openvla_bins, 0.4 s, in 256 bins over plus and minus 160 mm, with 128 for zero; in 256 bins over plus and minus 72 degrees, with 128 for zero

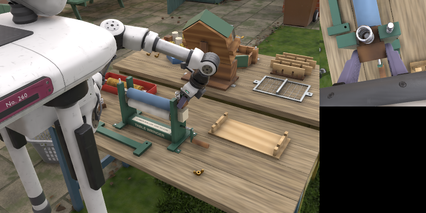R 97 -17 1234, -35 60 72, 59 -46 66, 43. Base. Camera 1636, -6 -84 -53

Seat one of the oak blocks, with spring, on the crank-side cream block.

130 140 135 128 128 128 76 128 128 128
